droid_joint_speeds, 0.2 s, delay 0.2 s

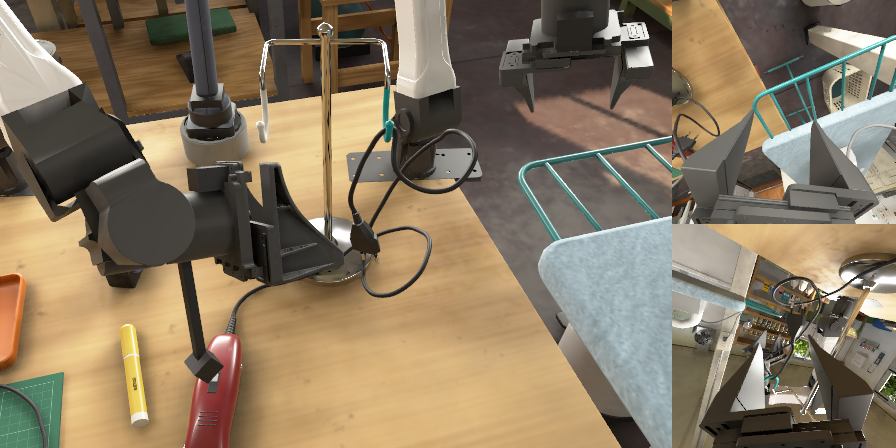R joints 40 31 83 22 22 -78, 365 145 869, -40 87 -27, -69 -49 -53, 60. L joints -24 -18 97 86 94 -46, 226 423 941, 22 17 -96, 33 91 24, 75. Camera 737 144 1288, -70 4 -71, 6 100 0

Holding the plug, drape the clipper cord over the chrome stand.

[-0.26, -0.24, 0.11, 0.08, -0.01, 0.01, 0.20, 0.00, 0.00, 0.00, 0.00, 0.00, 0.00, 0.00]
